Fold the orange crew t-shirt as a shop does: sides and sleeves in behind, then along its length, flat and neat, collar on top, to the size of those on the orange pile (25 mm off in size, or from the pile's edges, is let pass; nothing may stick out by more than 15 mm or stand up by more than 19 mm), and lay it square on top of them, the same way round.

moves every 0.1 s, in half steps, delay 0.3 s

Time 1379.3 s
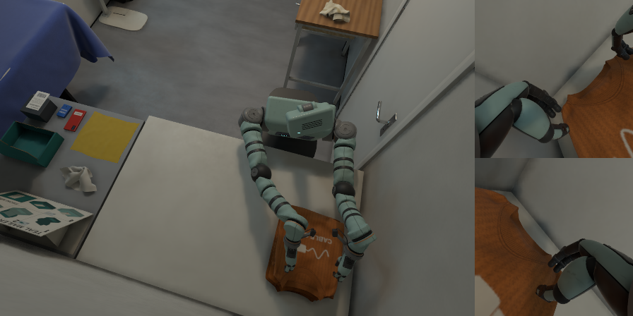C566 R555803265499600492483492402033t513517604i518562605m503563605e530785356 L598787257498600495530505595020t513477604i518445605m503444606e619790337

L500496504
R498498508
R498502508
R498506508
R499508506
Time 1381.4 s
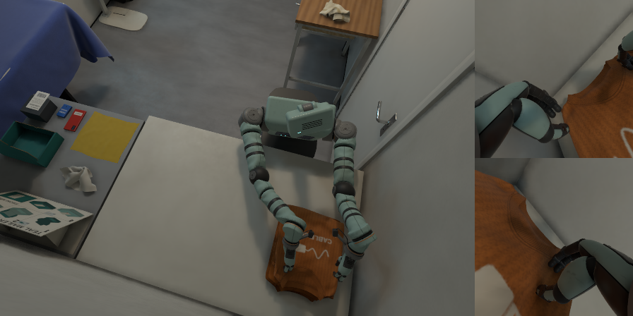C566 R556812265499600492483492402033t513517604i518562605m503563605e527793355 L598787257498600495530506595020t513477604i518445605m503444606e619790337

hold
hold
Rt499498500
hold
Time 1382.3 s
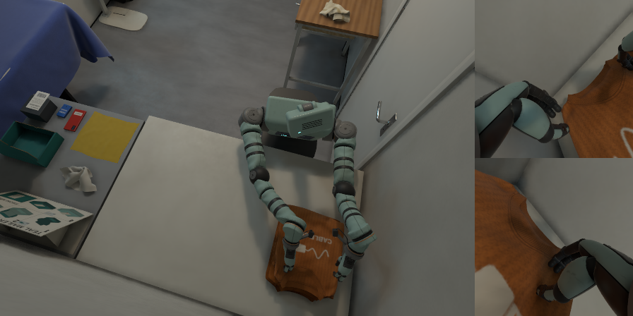C566 R556812265499600492483492402032t513517604i518562605m503562605e528793355 L598787257498600495530506595020t513477604i518445605m503444606e619790337

R499468506t500501500
R498472508
R498482508
hold
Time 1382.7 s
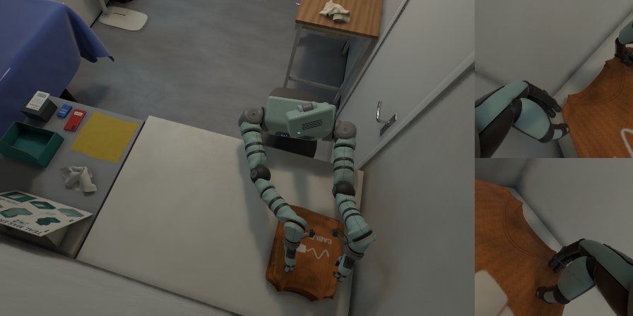C566 R556807265499600492483492402035t512515604i518562605m503562605e529789356 L598787257498600495530506595020t513477604i518445605m503444606e619790337

hold
hold
R511496513500498500500t500503500i500498500m500497500
R523496520t500505500i500496500m500495500
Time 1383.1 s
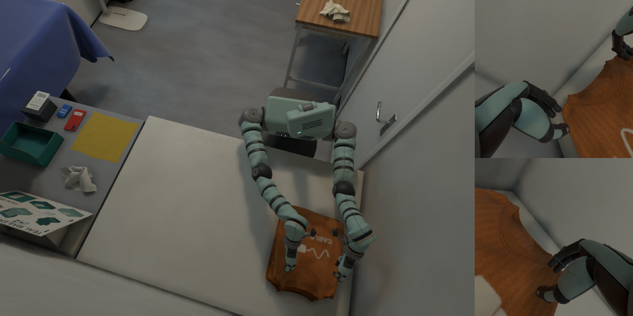C566 R556803265499600492483492402034t512516604i518562605m503562605e530786356 L598787257498600495530506595020t513477604i518445605m503444606e619790337

R528496523502498501500t500505500i500496500
R528498523t500501500i500501500m501500500
R528498523502498501500t501507499i500496500m500498500
R526496524t500502500i500498500m500499500
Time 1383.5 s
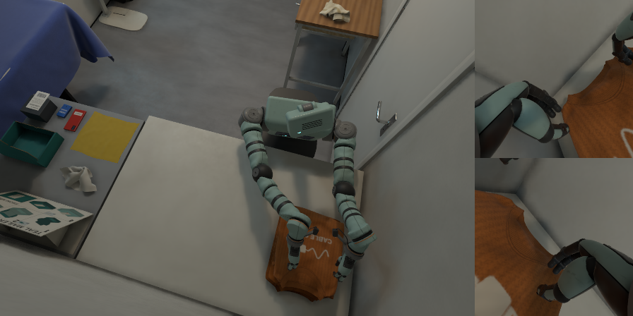C566 R559803267499600493484492402028t512519605i518560605m503558605e531787356 L598787257498600495530506595020t513477604i518445605m503444606e619790337

R513496517501498498500t501505499i500497500m500498500
Rt501513497i500492498m500495499
Rt500499500i500499500m500501500
Ri500501500m500501500
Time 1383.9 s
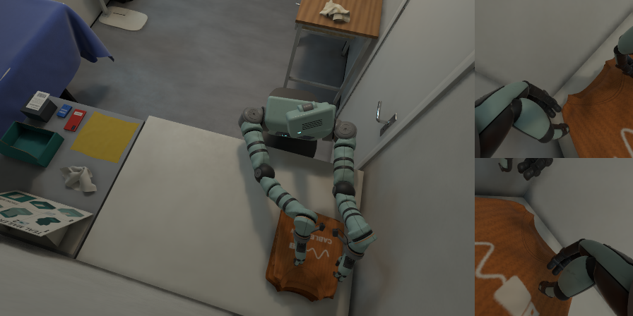C566 R565803271498600493485493401021t513523604i518557605m504557605e533788356 L598787257498600495530506595020t513477604i518445605m503444606e619790337

R499498506i500504501
R499502506
R499506506
R499508506
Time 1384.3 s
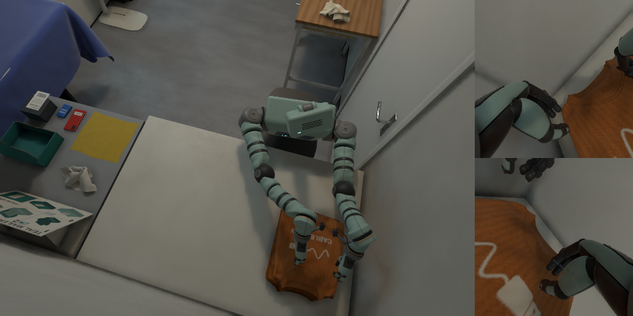C566 R565803271499600494486494401018t513525604i518555605m504556605e533788356 L598787257498600495530506595020t513477604i518445605m503444606e619790337

R497508505
R497508505
R497508505
R499508506
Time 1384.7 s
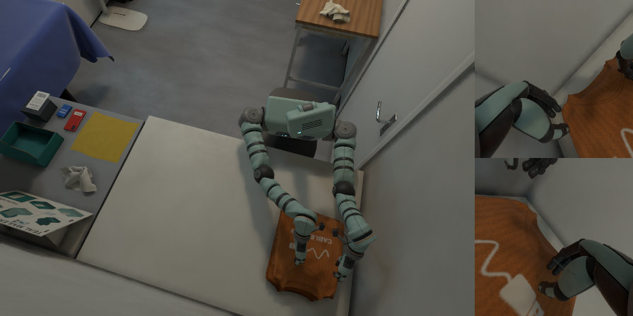C566 R566805271499600494486494401021t513523604i518556605m504556605e533790356 L598787257498600495530506595020t513477604i518445605m503444606e619790337

R500508504
R500510504
R497510505
R497508505
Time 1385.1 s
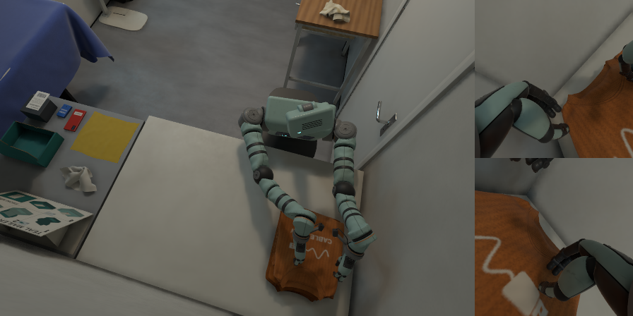C566 R566807271499600494486494401021t513522604i518556605m504556605e532792356 L598787257498600495530506595020t513477604i518445605m503444606e619790337

R497508505
R499508506
R499508506
R497508505
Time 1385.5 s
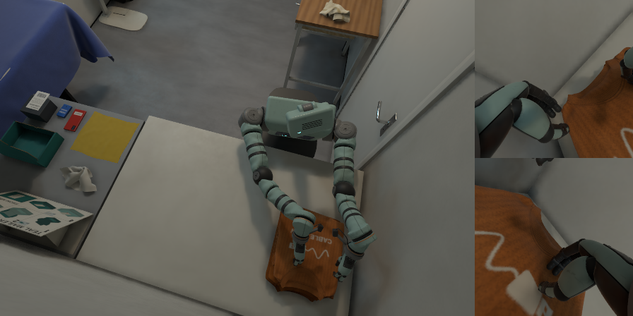C566 R565810271499600494486494401021t513522604i518556605m504556605e532794356 L598787257498600495530506595020t513477604i518445605m503444606e619790337

R498508503
R498508503
Rt499498501
hold
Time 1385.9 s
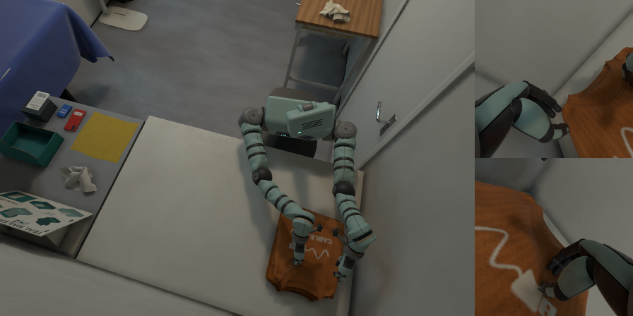C566 R566812271499600494486494401021t513523604i518556605m504556605e531796356 L598787257498600495530506595020t513477604i518445605m503444606e619790337

R498498503
hold
Rt499497501i500501501
Rm500501501
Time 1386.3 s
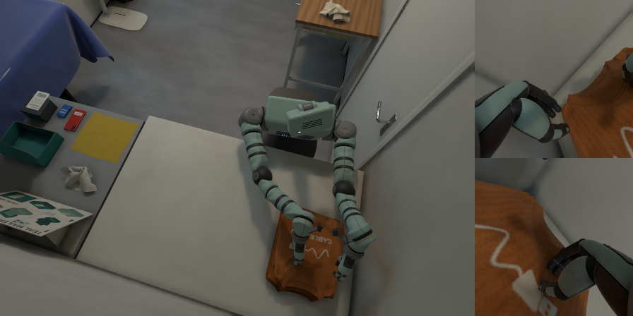C566 R566812271499600494486494401020t513523604i518556605m504556605e531796356 L598787257498600495530506595020t513477604i518445605m503444606e619790337

hold
hold
Rt500496500i500501500
R496498502
R496484502m499500500
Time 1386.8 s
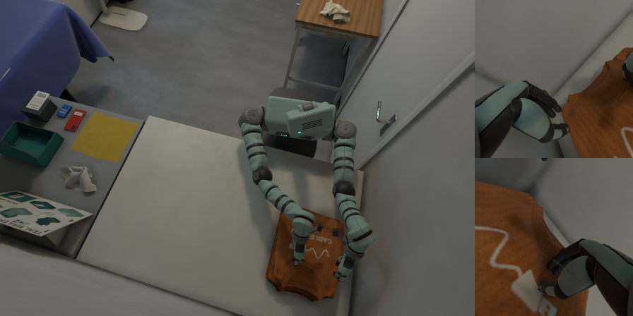C566 R566812271499600494486494401021t513523605i518556606m504557606e531796356 L598787257498600495530506595020t513477604i518445605m503444606e619790337

R497468505
R499460506t499498500
R497458505t500501500m501500500
R487460506500502500500t500502500i500499500m501500500
R475466507
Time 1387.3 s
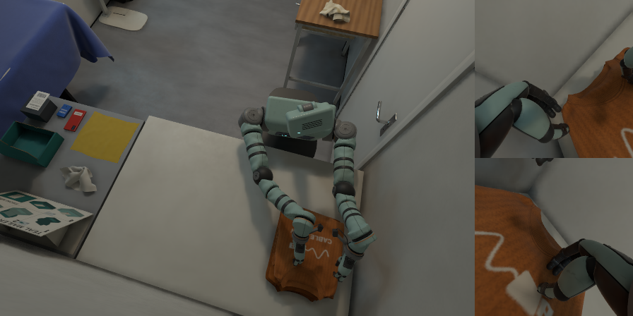C566 R565809271499600494486494401024t513520605i518557606m503557606e532793356 L598787257498600495530506595020t513477604i518445605m503444606e619790337

R471468506500502500500
R469470505
R471470506498502499500
R471468506
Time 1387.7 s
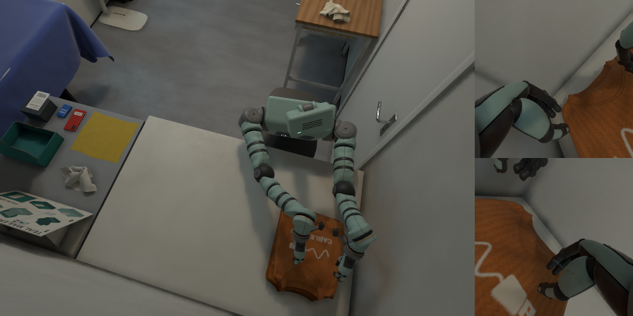C566 R563801271499600494485494401023t513521605i518557606m504557606e532788356 L598787257498600495530506595020t513477604i518445605m503444606e619790337

R471468506500502500500
R471470506
R471470506499502502500
R473472507
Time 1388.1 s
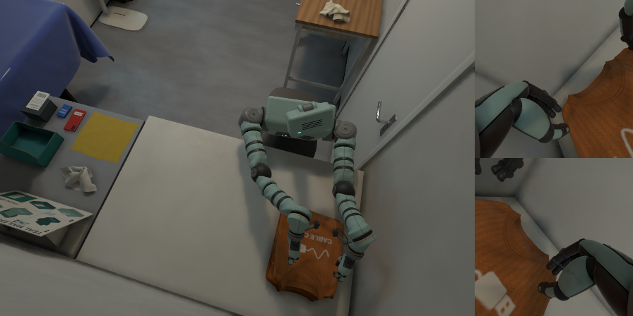C566 R558795271499600494484494402022t513522605i518556606m504557606e529785356 L598787257498600495530506595020t513477604i518445605m503444606e619790337

R484482507
R494492506
hold
hold
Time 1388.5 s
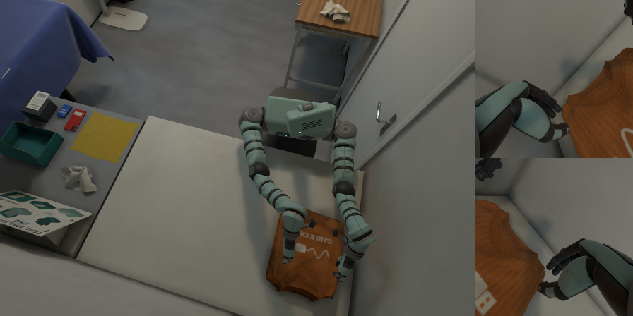C566 R551789271499600493482493402022t513522605i518556606m504557606e526782356 L598787257498600495530506595020t513477604i518445605m503444606e619790337

B497500500
B487500500
B474500500
B461500500
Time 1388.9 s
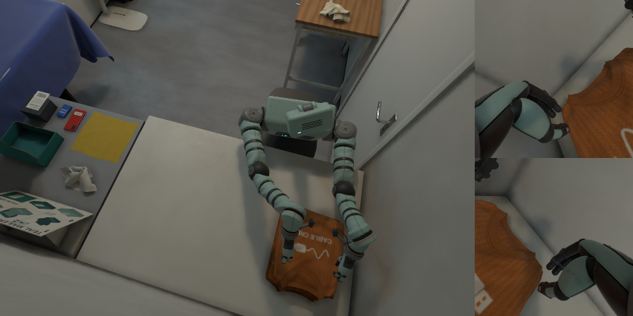C566 R550787272498600493482493402022t513522605i518556606m504557606e526782356 L598787257498600495530506595020t513477604i518445605m503444606e619790337

B451500500
B444500500
R498500508 L499500506 B441500500
B441500500
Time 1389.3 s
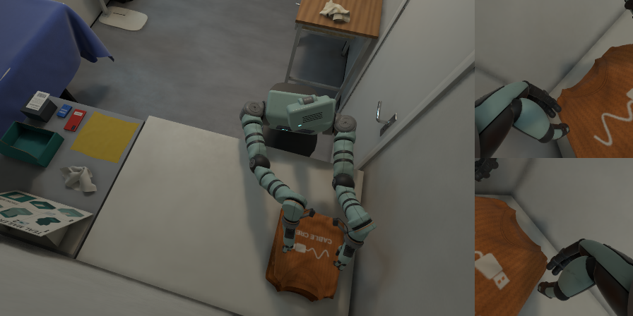C566 R552787284498600494482493402022t513522605i518556606m504557606e528782366 L601787270498600495530506595020t513477604i518445605m503444606e620790348

B445500500
R499500502 B453500500
B463500500
L499502497 B475500500
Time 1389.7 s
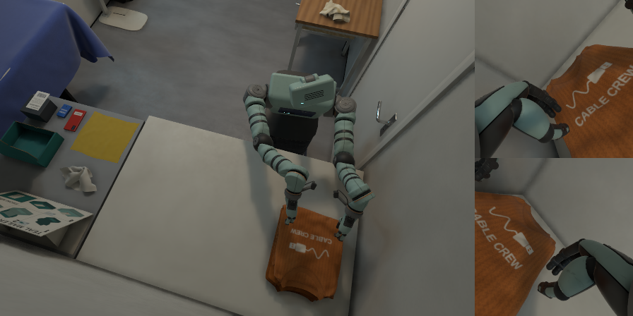C566 R557787311498600493482493402022t513522605i518556606m504557606e532782391 L605787296498600495530506595020t513477604i518445605m503444606e625790373

B489500500
hold
hold
hold
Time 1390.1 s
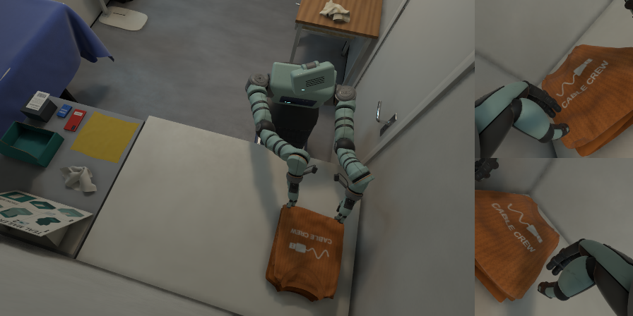C566 R559787325498600493482493402022t513522605i518556606m504557606e535781408 L607786310498600494530506595020t513477604i518445605m503444606e628790389

hold
R498492511
hold
hold
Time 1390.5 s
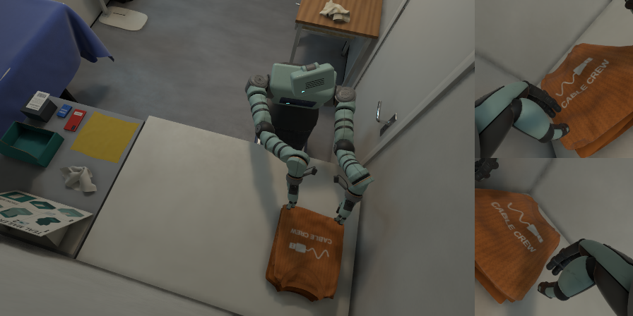C566 R559788324499600494482493402022t513522605i518556606m504557606e535782409 L607787309498600495530505595020t513477604i518445605m503444606e628790390

hold
hold
R498488520t500499500i500502500m500501500 L502488517t500502500i500497500m500498499
R495480532t500493500i500507500m500507500 L502480529t500508500i500491500m500492499
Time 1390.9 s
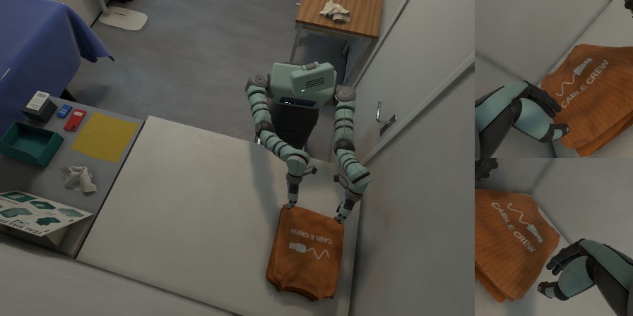C566 R559788324498600494482493402022t513522605i518556606m504557606e535781409 L607787310498600495530505595020t513477604i518445605m503444606e628790390

R496478535497500501500t500488500i500513500m500512500 L500478532497498501500t500513500i500486500m500487500
R497480533t500484500i500516500m500516500 L500478532t500517500i500483500m500483500
R497480533t500482500i500518500m500518500 L501480531t500519500i500482500m500482500
R497478533500500500500t500481499i500518499m500518499 L501478531500498500500t500519500i500482500m500482500
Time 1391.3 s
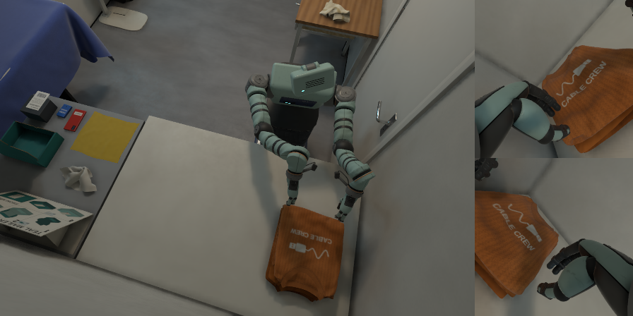C566 R559785328498600493482493402029t513518605i518560606m504560606e534784408 L608785313498600494530506595029t513481604i518440605m503439605e627791390

R499478534t500483498i500515498m500516499 L503478532498498499500t500516499i500485499m500484500
R498478536500500500500 L501478531
R497478533 L501478531500500500500
R497478533499500502500i500502500m500502500 L501478531
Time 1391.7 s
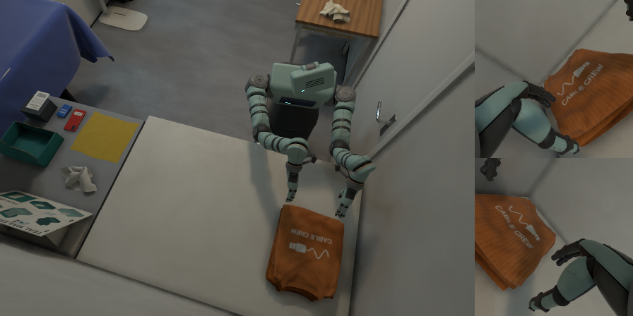C566 R558781334498600491483491402072t513497605i518582606m504582606e532787408 L608781319497600492528508596074t513504605i518416606m503418606e624794390

R497478533 L501476531498498499500
R497478533500500500500e496500500 L501478531
R497478533498500499500e487496499 L501478531
R497480533e491498499 L501478531499498502500
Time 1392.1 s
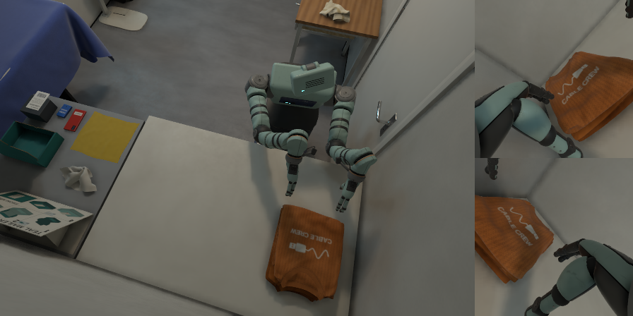C566 R558776341498599490483490402081t513489603i518590604m504589605e533789408 L609776325497600491528509596080t513510603i518412605m503410605e620794392

R498480536e494496499 L501476531497498501500
R501478535499500502500e476488498 L501478531
R499476534e446472501 L501478531
R496476535e440462505 L501476531498498499500
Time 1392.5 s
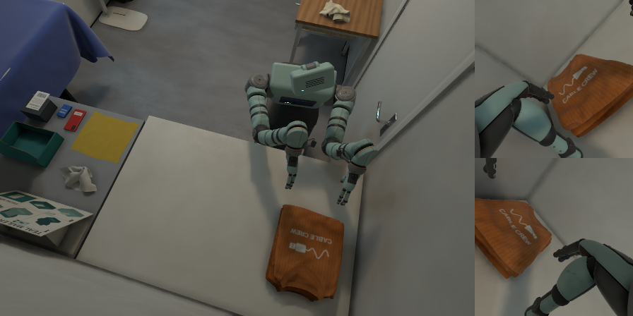C566 R557772347499599489483489402081t513489603i518588605m504590605e532789408 L609772331497599490527511596080t513510603i518412605m503410605e615793393

R494476538e447462509 L500476532
R496478535e458466508 L502478529
R499484522e478484506 L502486517500500500500
Re497502501 L500494507
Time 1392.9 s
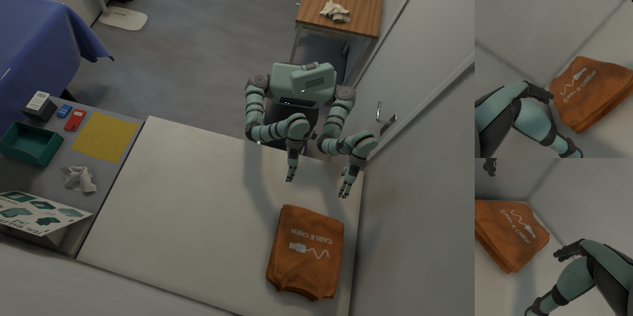C566 R557768353497599488483488402081t513489603i518588605m504590605e523783408 L609768337497599488526512596080t513510603i518412605m503410605e609790396

hold
hold
R499496506498500499500
R499496506
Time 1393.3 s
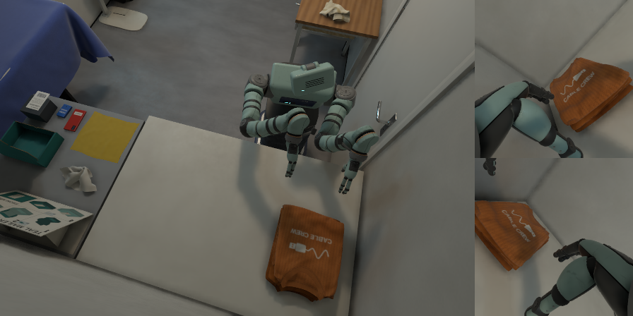C566 R557766356498599488483488402081t513489603i518588605m504590605e517777410 L609766339497599488526512596080t513510603i518412605m503410605e605788398

hold
L502498504
hold
hold
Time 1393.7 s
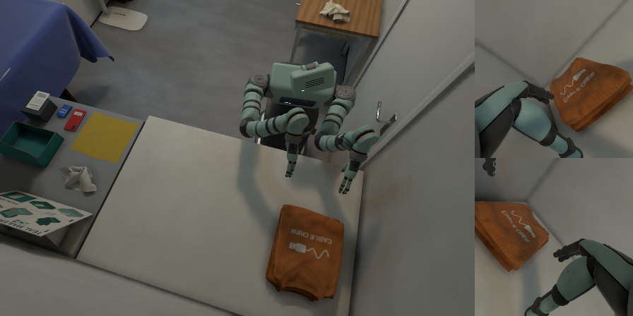C566 R557766356498599488483488402081t513489603i518588605m504590605e516778410 L609766339497599488526512596080t513510603i518412605m503410605e605788398

L501496503
hold
hold
hold
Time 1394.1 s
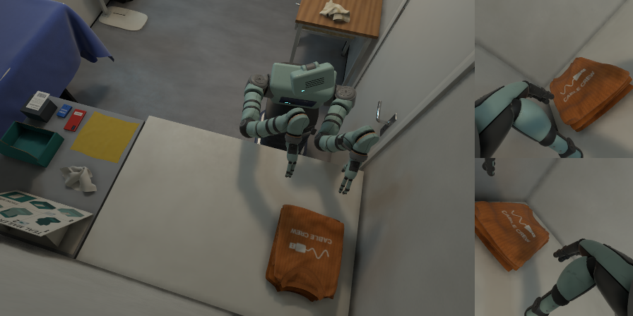C566 R557766356498599488483488402081t513489603i518588605m504590605e516778410 L609766339497599488526512596080t513510603i518412605m503410605e605788398

hold
hold
hold
hold
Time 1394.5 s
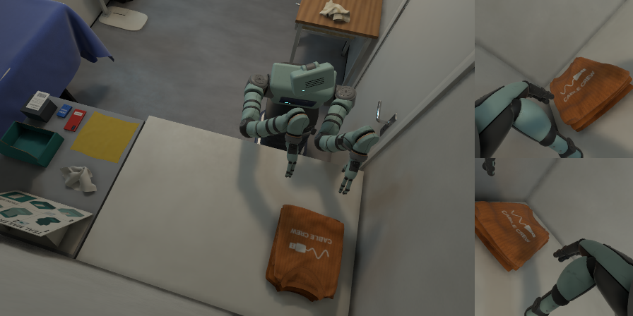C566 R557766356498599488483488402081t513489603i518588605m504590605e516778410 L610766339497599488526512596080t513510603i518412605m503410605e605788398

done
